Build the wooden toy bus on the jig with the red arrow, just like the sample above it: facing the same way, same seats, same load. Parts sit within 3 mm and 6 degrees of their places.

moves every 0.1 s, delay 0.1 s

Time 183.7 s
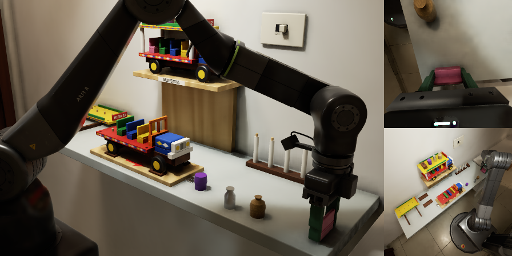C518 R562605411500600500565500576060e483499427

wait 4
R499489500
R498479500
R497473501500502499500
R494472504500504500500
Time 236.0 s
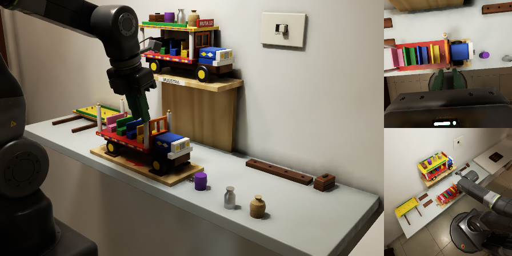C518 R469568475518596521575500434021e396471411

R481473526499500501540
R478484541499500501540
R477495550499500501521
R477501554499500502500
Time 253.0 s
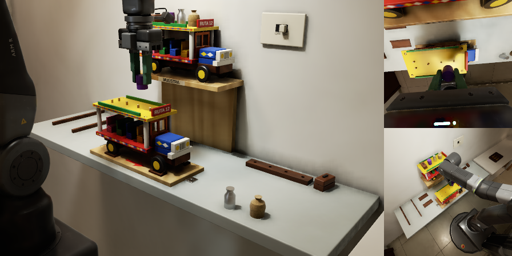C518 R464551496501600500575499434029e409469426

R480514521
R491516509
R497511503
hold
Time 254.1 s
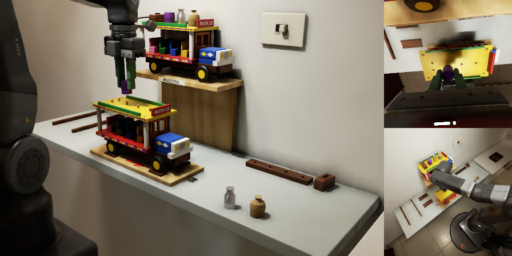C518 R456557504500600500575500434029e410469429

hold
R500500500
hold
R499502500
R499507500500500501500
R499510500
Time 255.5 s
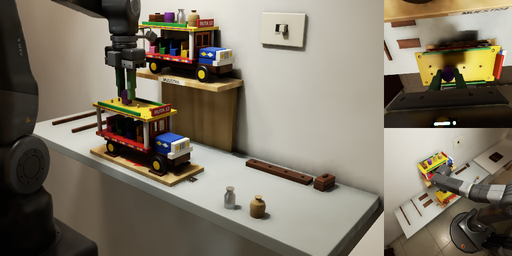C518 R456564504499600500575501434029e411469432

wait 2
R500503500
R500505500500499500515
R500504499500499500511
R500501499
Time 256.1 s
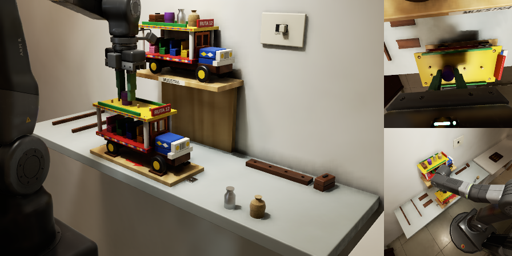C518 R456566504499600500576501435029e411469432

hold
hold
hold
hold
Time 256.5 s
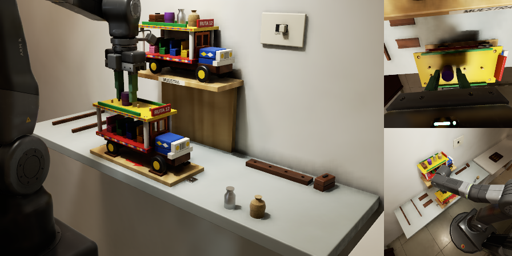C518 R456566504499600500576501435040e411469432

hold
R500489500
R501479499500500500505
R507475492
R515476484
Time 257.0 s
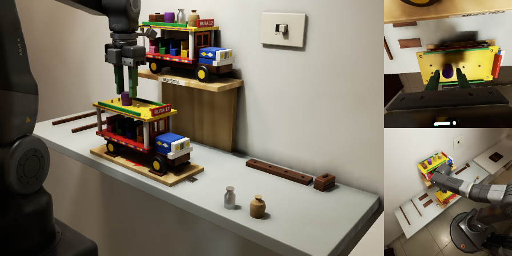C518 R456560504499600500576501435040e410469429

R527485472
R536496463
R541505458
R543510456
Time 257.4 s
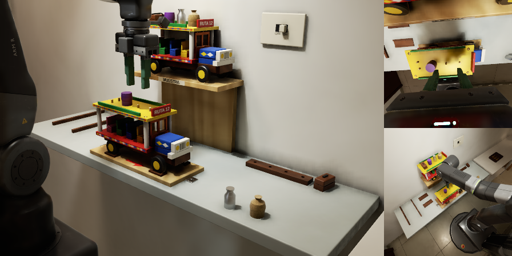C518 R467555493499600501576501435045e409469426

R544514455
R543517456
R542519456499501499500
R542521457
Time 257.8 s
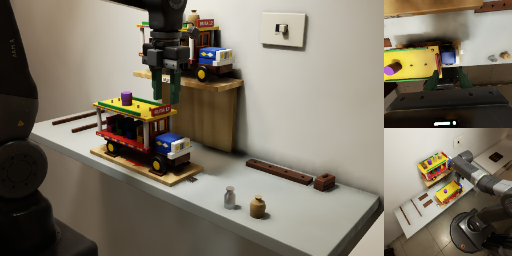C518 R486560474498600501576502435045e412469430

R542523457
R542524457
R541525458
R541526458
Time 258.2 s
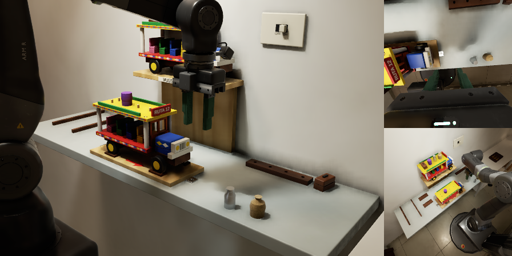C518 R507571453499600501575501434045e429471435

R541527458
R540527459
R537527462
R532527467
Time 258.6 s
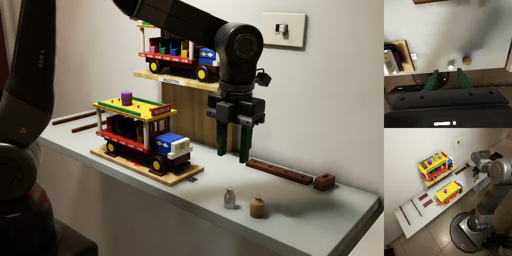C518 R525583435499600500575501434045e449477434

R522523478
R511518488500500499500
R504510496
hold
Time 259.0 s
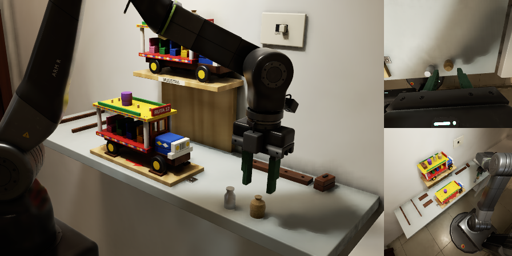C518 R533592426499600501575501434045e458481433

hold
hold
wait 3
R498499500
hold
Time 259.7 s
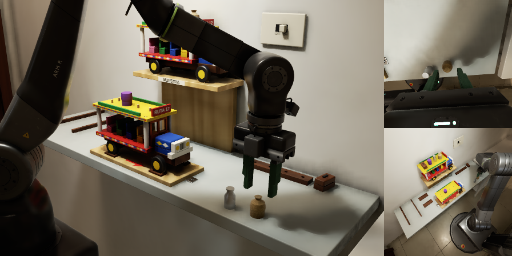C518 R534592426499600500575501434045e458481433

hold
R499499501
hold
R499503501
R499510501499500499500
R498517502
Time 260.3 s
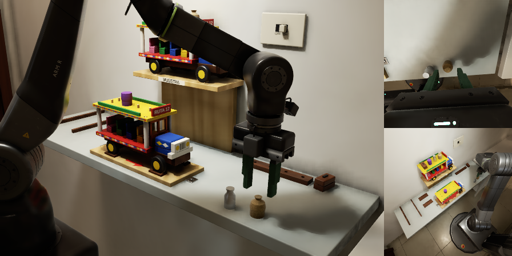C518 R534593426500600500575500434045e459481433

R498520501
R499520500
R499518500
R499513500
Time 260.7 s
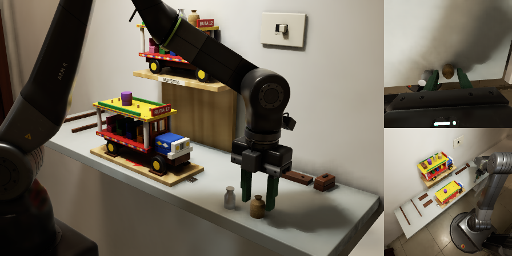C518 R533602427500600500575500434045e463484434

hold
hold
R499499500500500500460
R499499500500500500460
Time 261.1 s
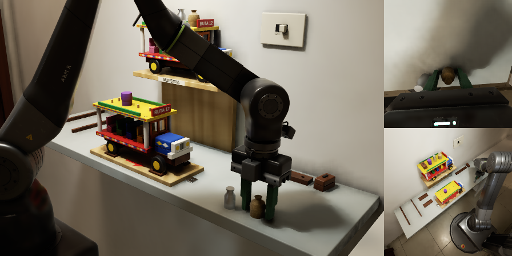C518 R533605427500600500575500434045e464485434

R499499500500500500460
R499499500500500500460
R499499501500500500490
R499499501500500500490
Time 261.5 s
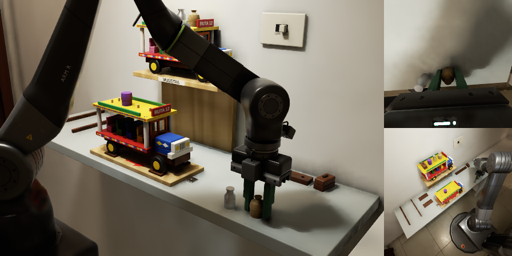C518 R533605427500600500575500434031e464485434

R499499500500500499490
hold
R499499500500500500500
R499499500
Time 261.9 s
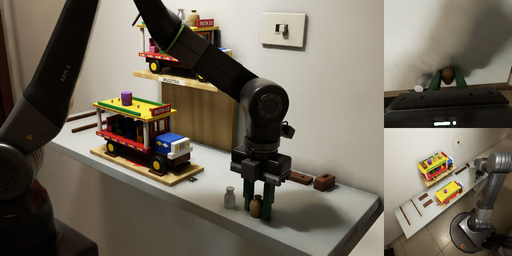C518 R533605427501600500575499434031e464484434

hold
hold
hold
R499490500
R499479500
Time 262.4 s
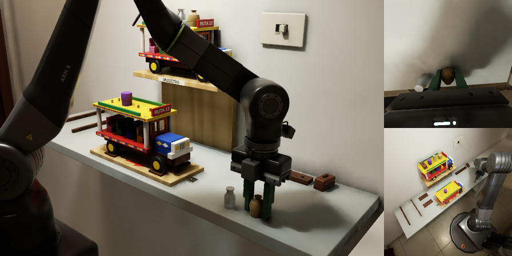C518 R533604427500600500575500434031e464485434

R497471502
R493468506
R484465516
R474462527
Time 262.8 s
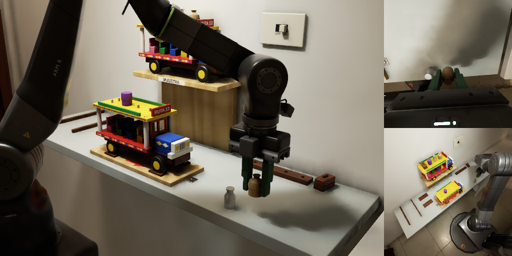C518 R530590430500600500575499434031e453479434

R467461534
R464462537
R463463539
R461465540501500501500
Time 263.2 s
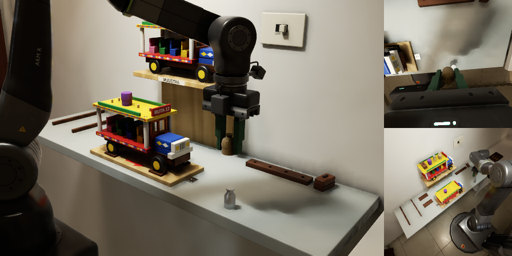C518 R515573446501600499575499434031e433472435

R461467541
R460468542
R459471543
R458474543
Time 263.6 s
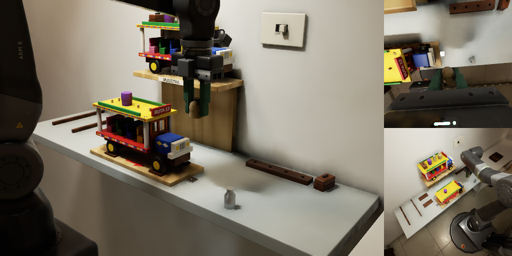C518 R498559464501600500575499434031e416470431

R458478544
R458483544
R461491542
R466499536
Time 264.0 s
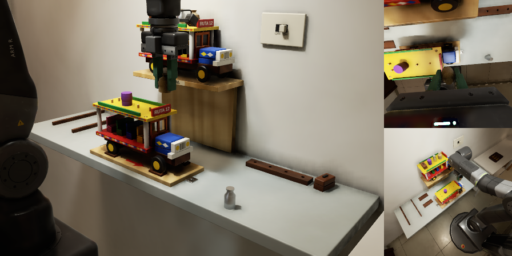C518 R482552480501600500575499434031e410469428

R478508524
R489514512
R496511505
hold
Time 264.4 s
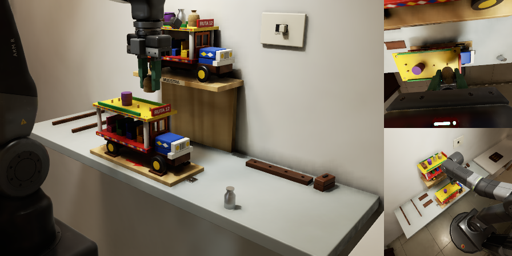C518 R473555489500600500575500434031e410469428

hold
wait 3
R501500499
hold
hold
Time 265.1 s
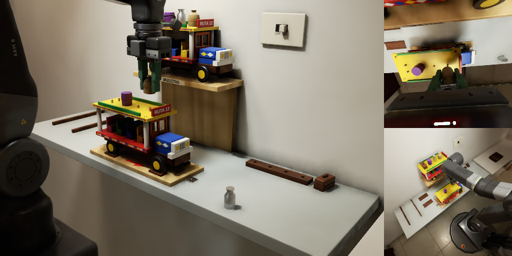C518 R473556489500600500575500434031e410469428

hold
R500490500
R500483500
R500489499498500498500
R500499499496500496500
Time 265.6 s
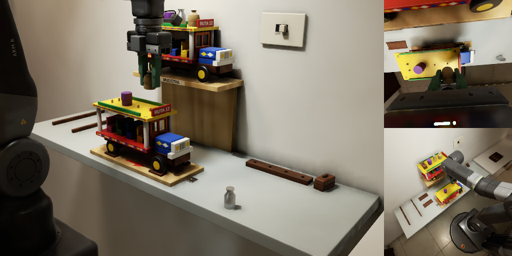C518 R473552489500600500575500434031e409469427

R500509500496500496500
R500514500497500497500
R500510499498500498500
hold
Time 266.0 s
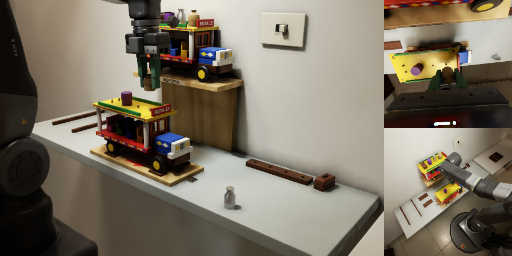C518 R474555489505600495575493435031e410469428

R500500500
R500500500
R500502500
R499509500
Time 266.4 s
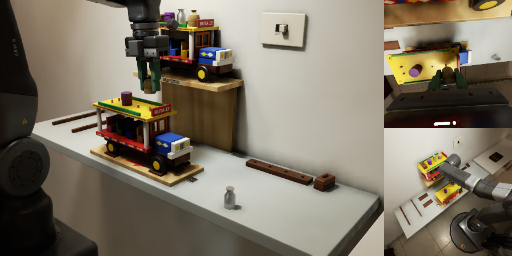C518 R474556489506600494575491435031e410469428

R499517501500500499500
R499520501
R500518500
R500512500
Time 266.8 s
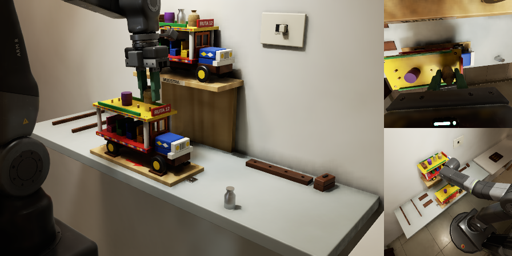C518 R473564489507600494575491435031e412469431

R500507500
R500504499
R500503499
hold
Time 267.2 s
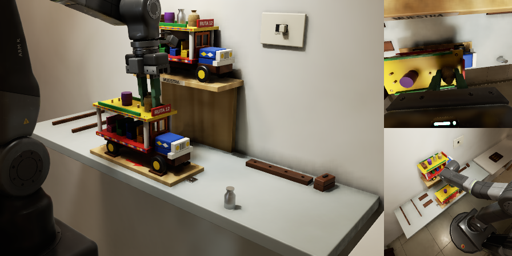C518 R473566489507600494575491435031e412469431

hold
hold
R500502500
R500505500500500500514
R499504500500500500509
